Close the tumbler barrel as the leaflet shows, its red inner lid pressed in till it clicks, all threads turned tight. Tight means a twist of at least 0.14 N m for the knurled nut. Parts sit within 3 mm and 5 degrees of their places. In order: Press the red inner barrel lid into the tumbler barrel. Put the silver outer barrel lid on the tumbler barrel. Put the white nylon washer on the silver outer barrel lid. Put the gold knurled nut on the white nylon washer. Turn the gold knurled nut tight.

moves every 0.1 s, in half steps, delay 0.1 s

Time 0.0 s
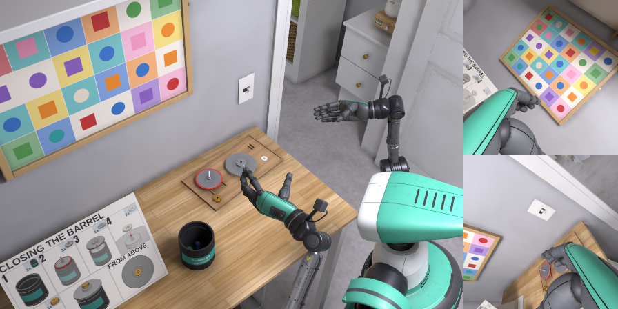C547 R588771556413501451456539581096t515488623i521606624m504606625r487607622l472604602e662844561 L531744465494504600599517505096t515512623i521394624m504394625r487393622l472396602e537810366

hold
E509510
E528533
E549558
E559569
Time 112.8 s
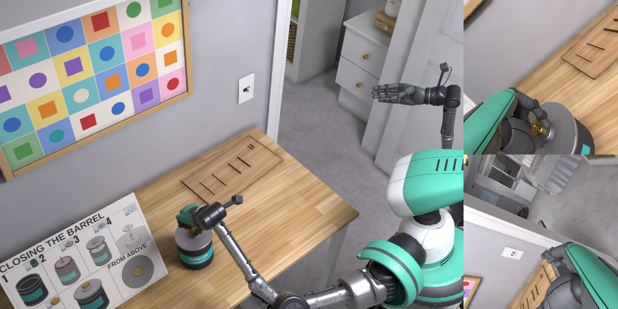C547 R640771584403501474476539589096t515488623i521606624m504606625r487607622l472604602e713844571 L482814470500600501560501420000t507459623i524452621m507455569r490459562l479459556e547812404

Lt490509501i508488504
Lt491509501i507489503
Lt498505499i501492500
Lt508505500i493492500
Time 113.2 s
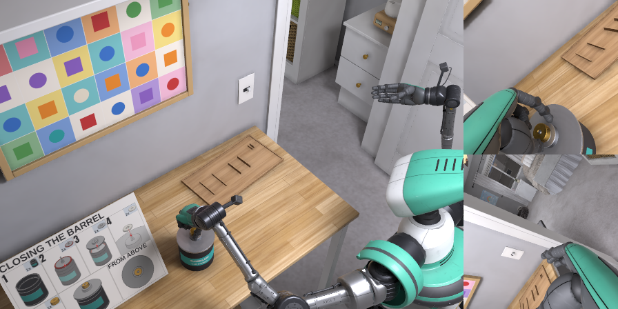C547 R640771584403501474477539589096t515488623i521606624m504606625r487607622l472604602e713844571 L482815471500600501560500420009t497471624i531439625m507455569r490459562l479459556e547813404

Lt514506500i487492500
Lt515505500i486494500
Lt510498499i491501499
Lt505491498i497509498
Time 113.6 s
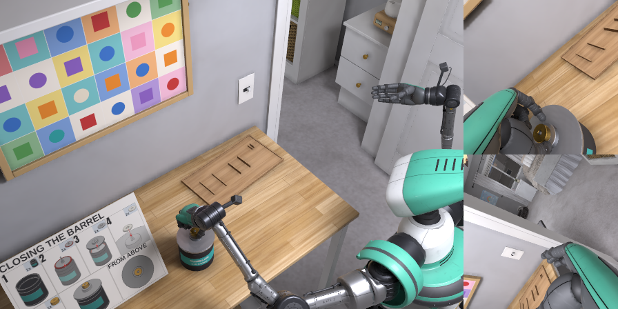C547 R640771584403501474477539589096t515488623i521606624m504606625r487607622l472604602e713844571 L482815471500600501560501420018t513476624i516431625m507455569r490459562l479459556e547813404

Lt502485497i501515497
Lt499485497i502514497
L500500500t498487497
Lt497487497i502511497
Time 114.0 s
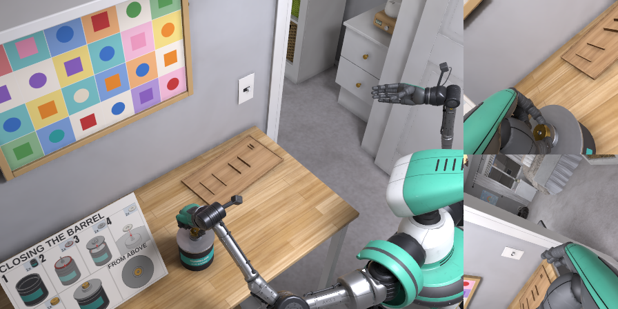C547 R640771584403501474477539589096t515488623i521606624m504606625r487607622l472604602e713844571 L482815471500600501560501420010t514472624i516438624m507455569r490459562l479459556e547813404

Lt496486497i503511497
Lt496485497i504511497
Lt496484497i504511497
Lt498483497i504511497
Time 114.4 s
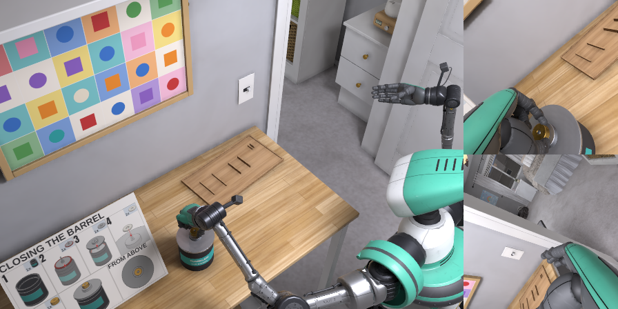C547 R640771584403501474476539589096t515488623i521606624m504606625r487607622l472604602e713844571 L482814471500600501560501420007t508470624i521441624m507455569r490459562l479459556e547813404

Lt499483497i502511497
Li501510497
Lt494502501i505494503
Lt491508501i507489503
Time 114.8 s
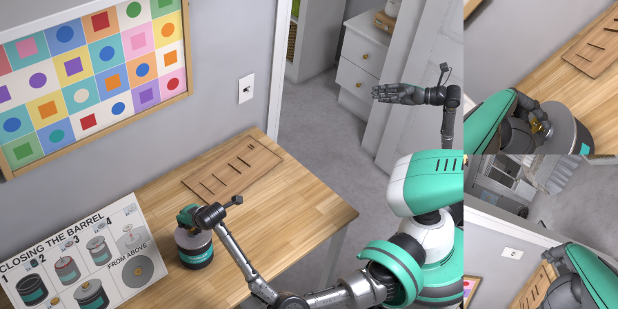C547 R640771584403501474476539589096t515488623i521606624m504606625r487607622l472604602e713844571 L482814470500600501560501420000t506460623i525450622m507455569r490459562l479459556e547813404

Lt491509501i508489503
Lt496504499i503493500
Lt504505499i496493500
Lt512506499i489492500
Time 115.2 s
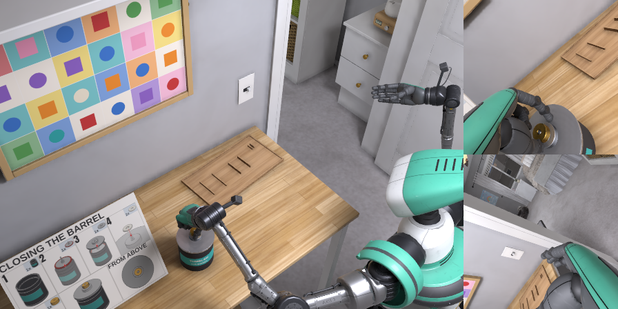C547 R640771584403501474477539589096t515488623i521606624m504606625r487607622l472604602e713844571 L482815471500600501560500420011t499472624i530437625m507455569r490459562l479459556e547813404

Lt515505500i485493500
Lt512501500i489498500
Lt507494499i495506499
Lt503487498i500513498
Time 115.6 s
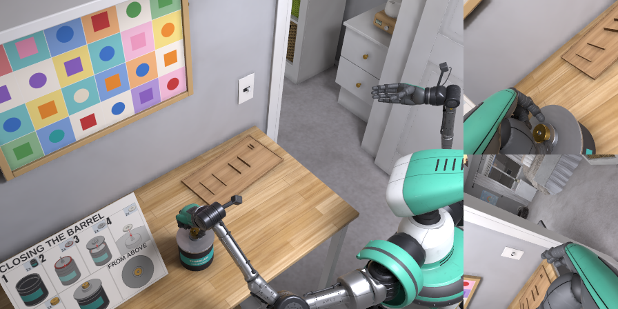C547 R640771584403501474477539589096t515488623i521606624m504606625r487607622l472604602e713844571 L482815471500600501560500420016t514475624i516433625m507455569r490459562l479459556e547813404

Lt501485497i501515497
Lt498487497i502512497
Lt497488497
Lt496487497i503511497
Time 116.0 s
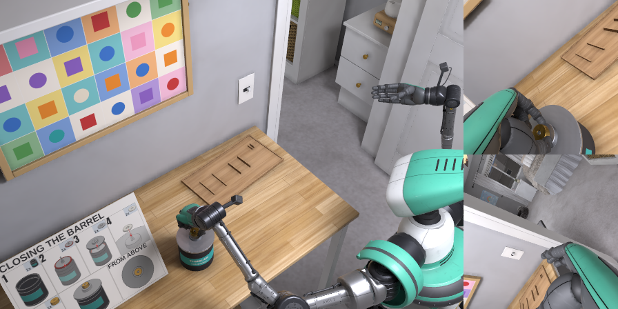C547 R640771584403501474477539589096t515488623i521606624m504606625r487607622l472604602e713844571 L482815471500600501560500420009t514471624i517439624m507455569r490459562l479459556e547813404

Lt496486497i503511496
Lt496485497i504511496
Lt497484497i504512496
Lt498484497i503511497
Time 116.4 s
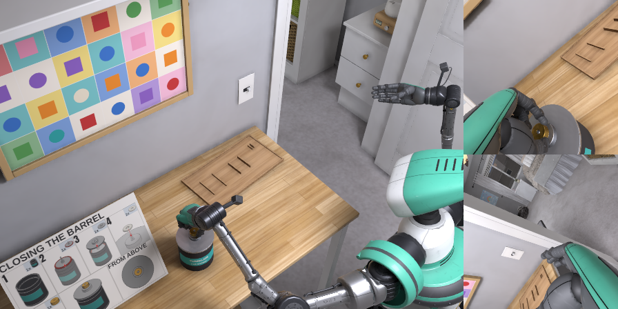C547 R640771584403501474476539589096t515488623i521606624m504606625r487607622l472604602e713844571 L482814470500600501560500420002t508467624i522444623m507455569r490459562l479459556e547813404

Lt500486498i502508498
Lt500491499i501504500
Lt491507501i506490504
Lt489510501i508487504
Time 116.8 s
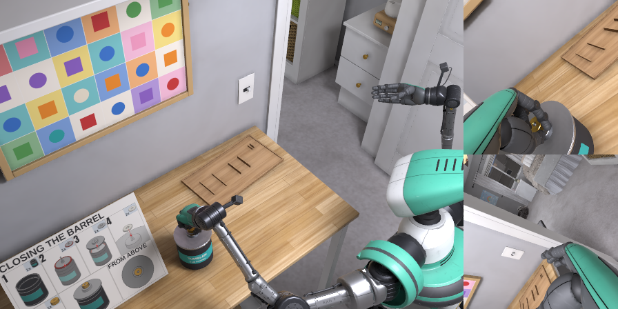C547 R640771584403501474476539589096t515488623i521606624m504606625r487607622l472604602e713844571 L482814470500600501560501420000t506460623i525450622m507455569r490459562l479459556e547813404

Lt491510500i507488502
Lt499506499i500492500
Lt509506500i492492500
Lt514506500i486492500
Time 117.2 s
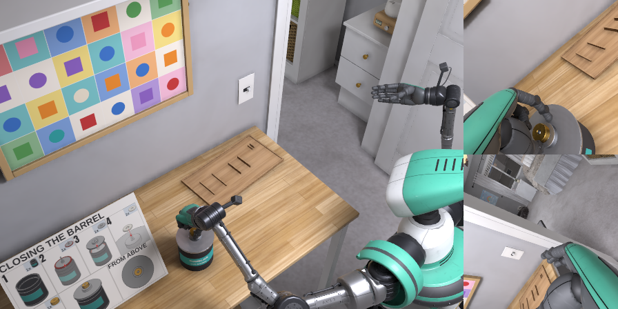C547 R640771584403501474477539589096t515488623i521606624m504606625r487607622l472604602e713844571 L482815471500600501560500420013t501473624i528436625m507455569r490459562l479459556e547813404

Lt514503500i487496500
Lt509497499i493503499
Lt504489498i498511498
Lt502485497i501515497
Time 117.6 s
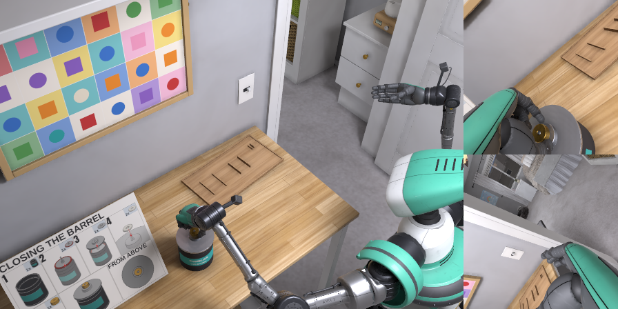C547 R640771584403501474477539589096t515488623i521606624m504606625r487607622l472604602e713844571 L482815471500600501560500420012t514473623i516436624m507455569r490459562l479459556e547813404

Lt498487497i501513497
Li502511497
Lt497488497i503511497
Lt497487497i504511497
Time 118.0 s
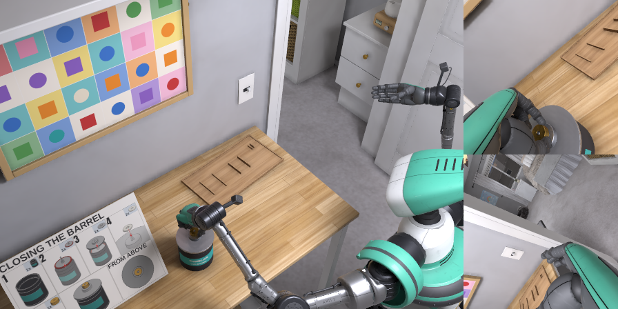C547 R640771584403501474477539589096t515488623i521606624m504606625r487607622l472604602e713844571 L482815471500600501560501420007t512470623i518441624m507455569r490459562l479459556e547813404

Lt497486497i504510497
Li503509497
Lt498488498i503507498
hold
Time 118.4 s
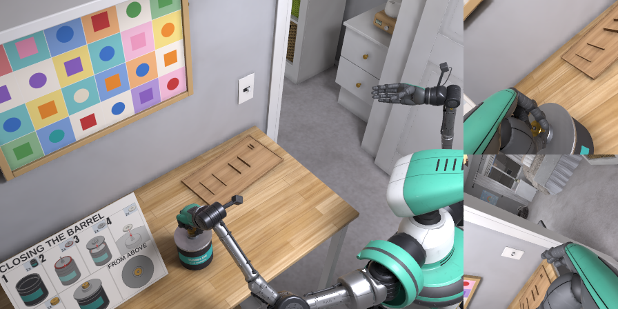C547 R640771584403501474476539589096t515488623i521606624m504606625r487607622l472604602e713844571 L482814470500600501560501420000t509460622i522450621m507455569r490459562l479459556e547813404

Lt497493500i502503500
Lt491507502i506491504
Lt489510502i508488504
Lt490509501i508489503
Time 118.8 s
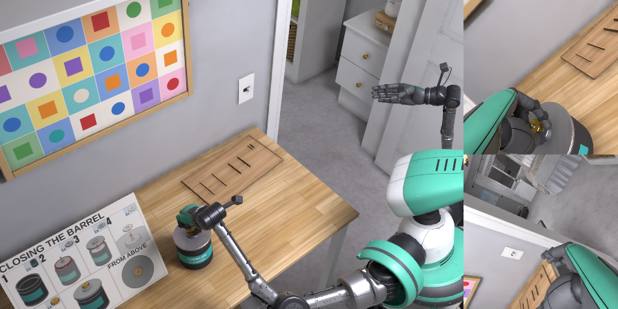C547 R640771584403501474476539589096t515488623i521606624m504606625r487607622l472604602e713844571 L482814471500600501560500420001t502466625i528444624m507455569r490459562l479459556e547813404

Lt496505499i502492501
Lt506504499i495492500
Lt513506499i488492500
Lt515506500i486494500
